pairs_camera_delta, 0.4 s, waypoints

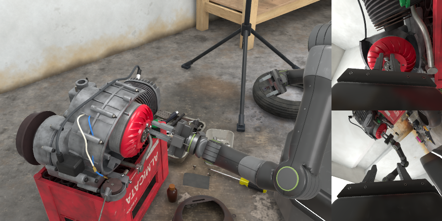R 425 -98 1497, -64 26 -72, 41 91 -4, 58. L -38 57 1157, -91 -35 23, -30 92 25, 19. Camera 1117, -4 -82 -58

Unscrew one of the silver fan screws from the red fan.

R: position x=+0 y=+0 z=+0 | L: position x=+0 y=-5 z=-5 rotation rx=+42.6 ry=+16.7 rz=-10.9 grip=-11
